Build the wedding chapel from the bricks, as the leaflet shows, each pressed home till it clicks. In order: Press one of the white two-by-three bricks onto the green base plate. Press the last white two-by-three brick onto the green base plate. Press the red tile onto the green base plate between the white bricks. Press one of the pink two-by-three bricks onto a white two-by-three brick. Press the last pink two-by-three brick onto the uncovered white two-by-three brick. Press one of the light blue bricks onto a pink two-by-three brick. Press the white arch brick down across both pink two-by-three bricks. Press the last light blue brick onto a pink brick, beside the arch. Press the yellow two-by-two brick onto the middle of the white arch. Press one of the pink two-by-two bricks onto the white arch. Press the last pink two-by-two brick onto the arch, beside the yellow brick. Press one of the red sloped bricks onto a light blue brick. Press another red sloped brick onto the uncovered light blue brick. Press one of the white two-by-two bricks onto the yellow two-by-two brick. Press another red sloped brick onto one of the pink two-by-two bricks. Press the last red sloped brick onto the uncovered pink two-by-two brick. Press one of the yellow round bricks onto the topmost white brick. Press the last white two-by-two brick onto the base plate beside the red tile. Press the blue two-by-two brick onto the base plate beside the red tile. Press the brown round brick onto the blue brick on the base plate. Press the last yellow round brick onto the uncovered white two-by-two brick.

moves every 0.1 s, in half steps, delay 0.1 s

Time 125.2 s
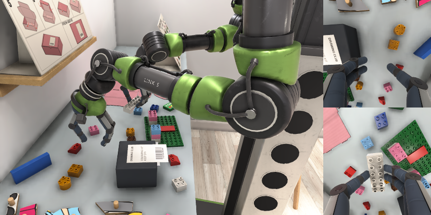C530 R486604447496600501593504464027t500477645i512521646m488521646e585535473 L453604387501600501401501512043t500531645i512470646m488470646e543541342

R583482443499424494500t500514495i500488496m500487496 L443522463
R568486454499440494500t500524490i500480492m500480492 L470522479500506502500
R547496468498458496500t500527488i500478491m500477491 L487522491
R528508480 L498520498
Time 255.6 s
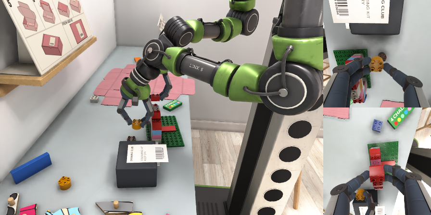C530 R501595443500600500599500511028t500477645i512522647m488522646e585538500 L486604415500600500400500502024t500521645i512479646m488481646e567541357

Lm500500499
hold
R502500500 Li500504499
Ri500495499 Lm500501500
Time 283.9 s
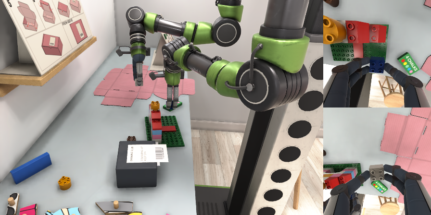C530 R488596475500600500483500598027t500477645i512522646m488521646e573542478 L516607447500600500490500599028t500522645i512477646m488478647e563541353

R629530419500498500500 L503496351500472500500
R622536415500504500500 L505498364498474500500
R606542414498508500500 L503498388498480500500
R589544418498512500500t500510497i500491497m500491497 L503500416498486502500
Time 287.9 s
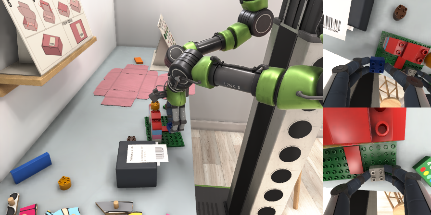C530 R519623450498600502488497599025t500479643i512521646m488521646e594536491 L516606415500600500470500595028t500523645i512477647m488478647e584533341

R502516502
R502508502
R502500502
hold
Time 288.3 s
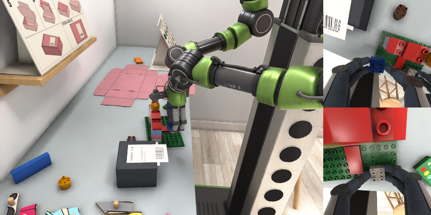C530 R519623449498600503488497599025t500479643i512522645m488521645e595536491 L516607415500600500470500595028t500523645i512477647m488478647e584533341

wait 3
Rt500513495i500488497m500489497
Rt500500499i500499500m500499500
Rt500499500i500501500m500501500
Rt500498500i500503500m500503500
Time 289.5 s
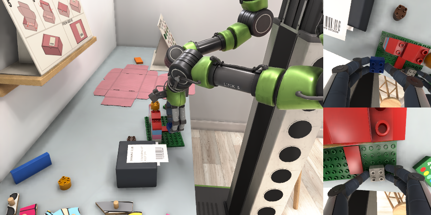C530 R519623450499600502488497599035t500474643i512526646m488526646e595536491 L516606415500600500470500595028t500523645i512477647m488478647e584533341

R500472500498500500500t500496502i500503501m500505501
R495446503m500504501
R486416507497502497500t500497501
R472394514497502497500i500501500 L503502505500502500500
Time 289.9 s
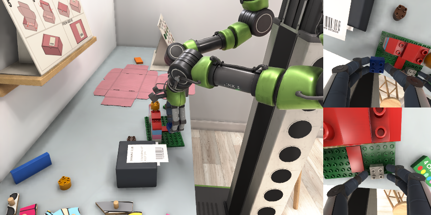C530 R519617450499600502488498599042t500470645i512529647m488530647e596535490 L516606415500600500470500595028t500523645i512477647m488478647e584533341

R451380524i500501500 L509502516500508500500
R436374530498502500500 L517502533500516500500
R426372534 L525504551500524500500
R421374533500504500500 L528504556500526500500t500490497i500508498m500510497
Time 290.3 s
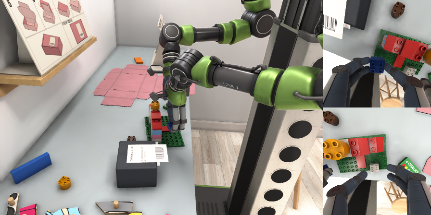C530 R511599453499600500489500599043t500469645i512530647m488530647e593537485 L518607418500600499475501597028t500523645i512477647m488478647e580534340

R416378526 L527504553502524498500t500480492i500516495m500517494
R416412497500504498500 L520506539502518498500t500472487i500522491m500523490
R422470453 L511514523t500474488i500521492
R435526415 L506518510500506500500i500521492m500523491
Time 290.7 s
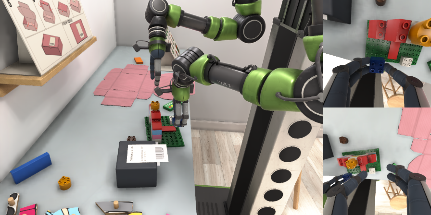C530 R498581456500600499491501600043t500469645i512530647m488530647e579541482 L521608426500600500487500599025t500521644i512478646m488479646e574536341

R445564391 L503518503t500474488m500524491
R453580383 L502514500i500522492
R458588380
R461588382500500502500
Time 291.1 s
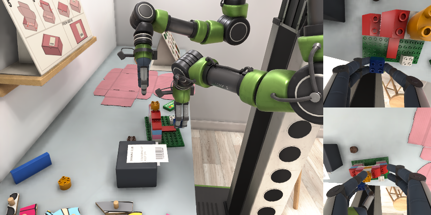C530 R489590439501600500491500600043t500469645i512530647m488530647e567543482 L522610426500600500489500599025t500521644i512478646m488479646e574536341

R464584389 L502502500
R469574405
R476560425
R485546449
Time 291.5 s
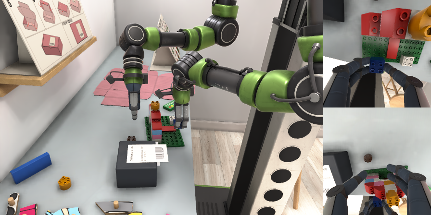C530 R482603422501600501491499600043t500469645i512530647m488530647e557543478 L522611426500600500489500599025t500521644i512478646m488479646e574536341

R494534472
R498526489
R500520498
R502514500
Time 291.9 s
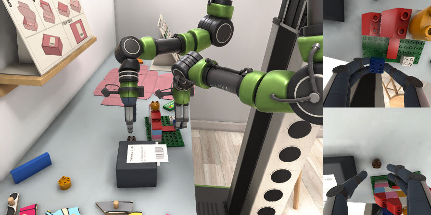C530 R481609417500600500491500600043t500469645i512530647m488530647e554543476 L522611426500600500489500599025t500521644i512478646m488479646e574536341

R502510500
hold
hold
hold
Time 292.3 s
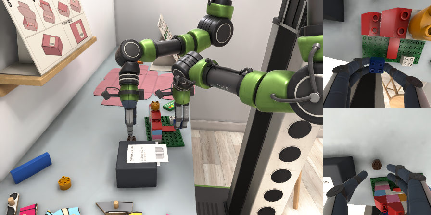C530 R481610417500600500491500600043t500469645i512530647m488530647e554543476 L522611426500600500489500599025t500521644i512478646m488479646e574536341

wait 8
L504514501498500502500
L506530501494502501500
L506542501
L504544501496502501500
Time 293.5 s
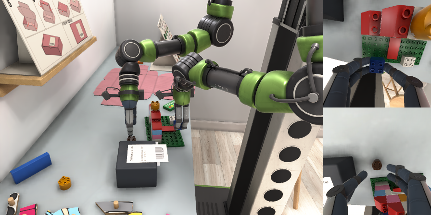C530 R481611417500600500491500600043t500469645i512530647m488530647e554543476 L522614426500600498489502599025t500521644i512478646m488479646e572537342

L502538498
L502532500
L502526500
L502522500
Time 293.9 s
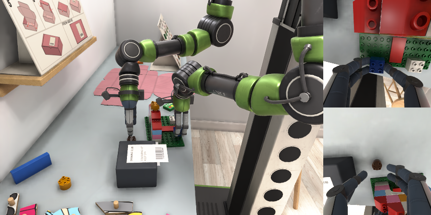C530 R481611417500600500491500600043t500469645i512530647m488530647e554543476 L522620426499600497490503599025t500521644i512478646m488479646e571537343

L502524500
L502524500
L502530498
L502536498t500473488i500522492m500523492
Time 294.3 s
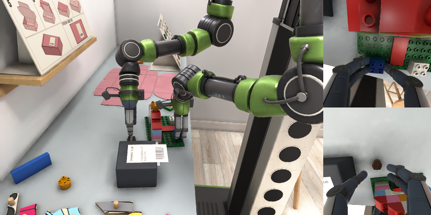C530 R481610417500600500491500600043t500469645i512530647m488530647e554543476 L522622427499600497490503599025t500520644i512478646m488478646e571538344

L502530500
L500518500
L500508500
L500502502
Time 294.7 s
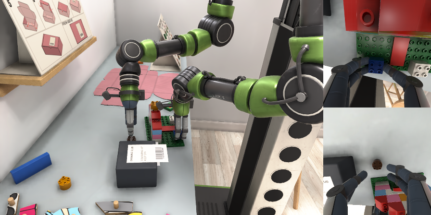C530 R481611417500600500491500600043t500469645i512530647m488530647e554543476 L522623427499600497490503599025t500519643i512477646m488477646e570538344

L500500502
hold
hold
hold
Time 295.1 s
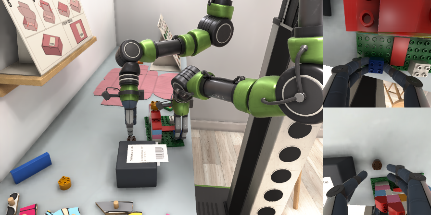C530 R481610417500600500491500600043t500469645i512530647m488530647e554543476 L522623427499600497490503599025t500519643i512476646m488477646e570538344

L500510502500500500500
L500520502
L500528502498500500500
L500534500
L500528500
L500520498
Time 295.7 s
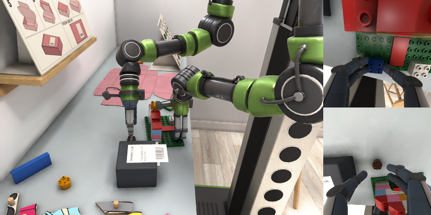C530 R481610417500600500491500600043t500469645i512530647m488530647e554543476 L522623427500600496490504599025t500518643i512475646m488476646e570538345

L500510498
L500502498
L500500498
hold
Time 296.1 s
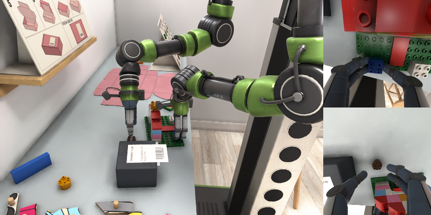C530 R481611417500600500491500600043t500469645i512530647m488530647e554543476 L522623427500600496490504599025t500518643i512476646m488476646e570538345

R502498500
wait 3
L502508500
L502516500
L502522500498500498500
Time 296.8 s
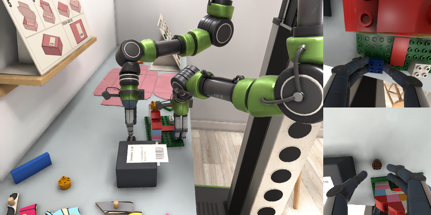C530 R481610417500600500491500600043t500469645i512530647m488530647e554543476 L522623427500600496490504599025t500518643i512476646m488477646e570538345

L500530500
L500536500
L502540498498500500500
L502532498
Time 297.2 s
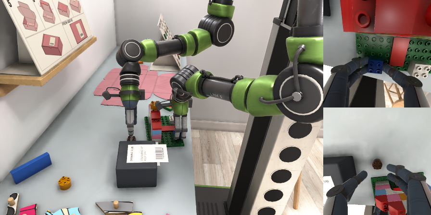C530 R481610417500600500491500600043t500469645i512530647m488530647e554543476 L522623427501600495490505599025t500517642i512475646m488475646e569538346

L501522496
L501510496
L501502496
L503500497
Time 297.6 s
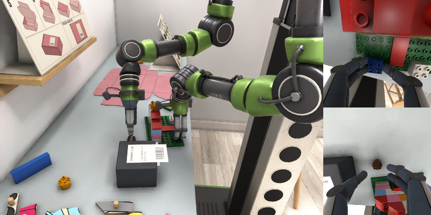C530 R481611417500600500491500600043t500469645i512530647m488530647e554543476 L522623427501600495490506599025t500517643i512475646m488476646e569539345

hold
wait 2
Lt500481492i500518494m500519494
Lt500493498i500506499m500507499
Lt500501500i500499500m500499500
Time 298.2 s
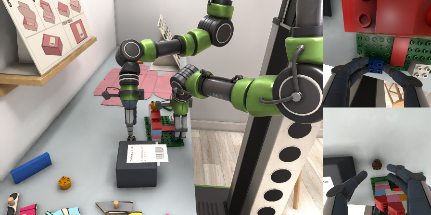C530 R481610417500600500491500600043t500469645i512530647m488530647e554543476 L522622427501600495490505599028t500520643i512474647m488475647e570538345

Lt500502500i500498500m500498500
Lt500503500i500497500m500497500
hold
Lt500502500m500498500
Li500501500m500498500
Lt500502501i500501500
L500502498502500500500t500503501m500498500
L501502496504498501500m500498500
L501500494504498501500m500499500
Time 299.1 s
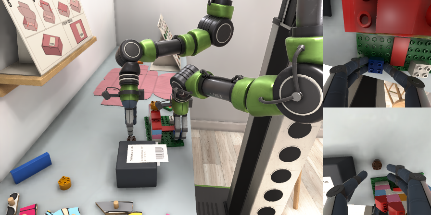C530 R481610417500600500491500600043t500469645i512530647m488530647e554543476 L522623427501600495490505599032t500522643i512473647m488472647e570538345

L501500494506498501500
L501498494506498501500
L501498494506498501500i500499500
Lt500499500
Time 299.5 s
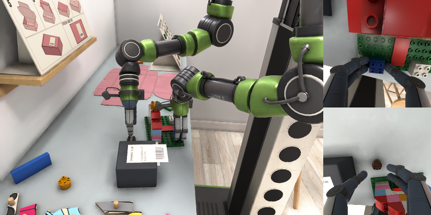C530 R481610417500600500491500600043t500469645i512530647m488530647e554543476 L522622426500600499488501599034t500524644i512474647m488472647e572537344

L502498498t500498499
Lm500501500
L502498500t500498499
Lt500498499
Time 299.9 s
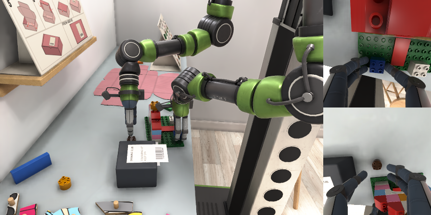C530 R481610417500600500491500600043t500469645i512530647m488530647e554543476 L522622426500600500488500599033t500523643i512473647m488472647e572537343

hold
L502494500
L502484500
L502476502498500500500t500499500
L501470504494500499500
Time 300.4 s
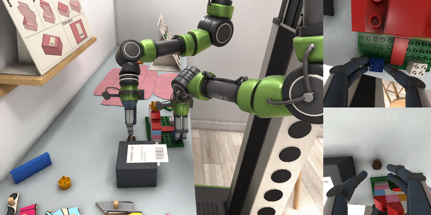C530 R481610417500600500491500600043t500469645i512530647m488530647e554543476 L522620426500600500488500599032t500522643i512473647m488472647e573537343

L501474504t500502501
L501482504494500499500t500505502
Lt500505502
Lt500504502
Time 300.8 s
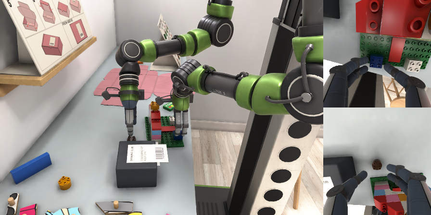C530 R481610417500600500491500600043t500469645i512530647m488530647e554543476 L522617426501600497488504599036t500526644i512473647m488473647e572537343

Lt500497501i500505500m500505500
hold
Lt500495500i500505500m500505500
Lt500495500i500505500m500505500
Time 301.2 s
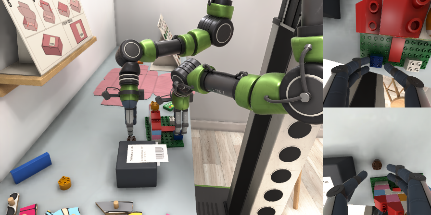C530 R481610417500600500491500600043t500469645i512530647m488530647e554543476 L522617426501600496488504599029t500523645i512477647m488477647e572537343

Lt500495500i500505500m500505500
Lt500495500i500505500m500505500
Lt500495500i500505500m500505500
Lt500495500i500505500m500505500
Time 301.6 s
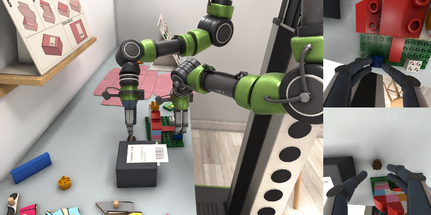C530 R481610417500600500491500600043t500469645i512530647m488530647e554543476 L522617426501600496488504599018t500517645i512483647m488482647e572537343

Lt500495500i500505500m500505500
Lt500495500i500505500m500505500
Lt500495500i500505500m500505500
Lt500495500i500505500m500505500
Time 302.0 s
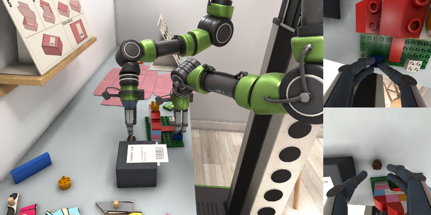C530 R481610417500600500491500600043t500469645i512530647m488530647e554543476 L522617426501600496488504599006t500511645i512488647m488488647e572537343

Lt500495500i500505500m500505500
Lt500495500i500505500m500506500
Lt500498500i500503500m500503500
Lt500493497i500506498m500506498
